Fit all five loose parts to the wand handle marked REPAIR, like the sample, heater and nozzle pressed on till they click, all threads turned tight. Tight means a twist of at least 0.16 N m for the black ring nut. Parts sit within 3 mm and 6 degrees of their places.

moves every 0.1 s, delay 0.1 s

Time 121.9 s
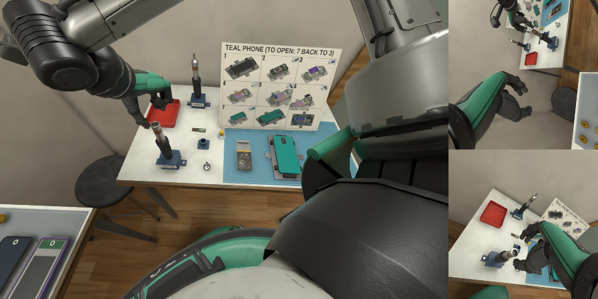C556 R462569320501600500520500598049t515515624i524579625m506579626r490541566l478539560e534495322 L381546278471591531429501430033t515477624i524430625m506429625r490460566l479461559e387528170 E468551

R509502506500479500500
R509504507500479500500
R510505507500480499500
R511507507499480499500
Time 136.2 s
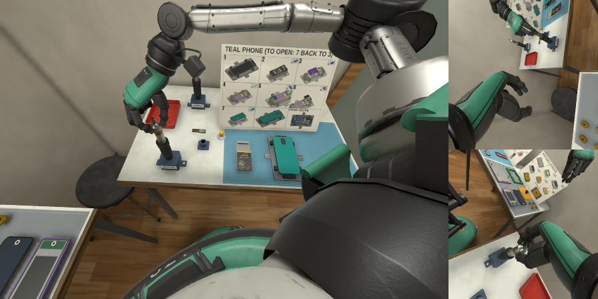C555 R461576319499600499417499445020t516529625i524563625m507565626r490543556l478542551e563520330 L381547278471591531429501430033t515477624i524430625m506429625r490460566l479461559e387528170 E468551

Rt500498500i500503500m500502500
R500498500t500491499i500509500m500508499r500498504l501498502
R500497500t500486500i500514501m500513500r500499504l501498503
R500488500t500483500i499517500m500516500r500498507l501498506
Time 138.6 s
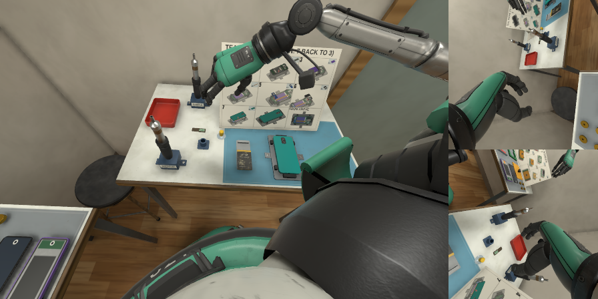C556 R504566338480591537409497458070t515504624i524589625m506589625r490541566l478539559e610529298 L381546278471591531429501430033t515477624i524430625m506429625r490460566l479461559e387528170 E468551

hold
hold
hold
hold
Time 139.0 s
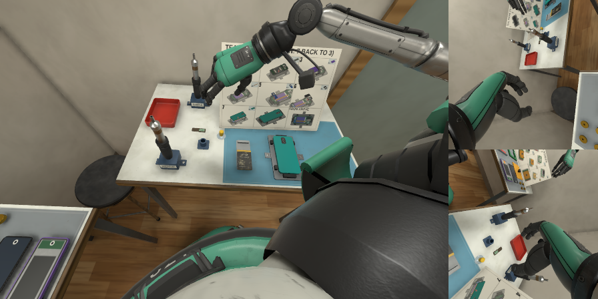C556 R504566338480591537409497458070t515504624i524589625m506589625r490541566l478539559e610529298 L381546278471591531429501430033t515477624i524430625m506429625r490460566l479461559e387528170 E468551

hold
hold
hold
hold
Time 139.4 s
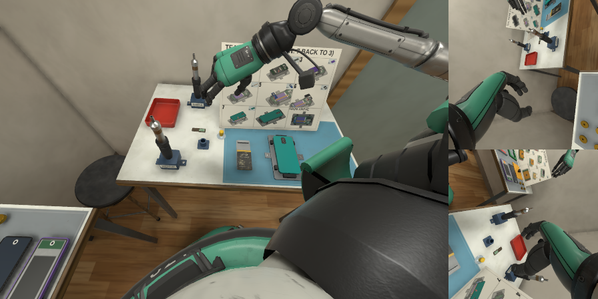C556 R504566338480591537409497458070t515504624i524589625m506589625r490541566l478539559e610529299 L381546278471591531429501430033t515477624i524430625m506429625r490460566l479461559e387528170 E468551

done
